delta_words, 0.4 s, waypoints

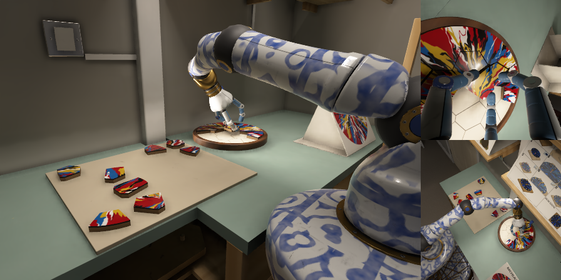R 99 239 910, 54 81 22, 69 -29 -66, 45, tips 0 -33 147, 21 12 144, -29 18 146. Base. Camera 294, 0 32 95, 100 -1 0

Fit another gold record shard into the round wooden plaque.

R right 4 down 1 away 5 close 15t500506498i500500500m505492498 B500500500
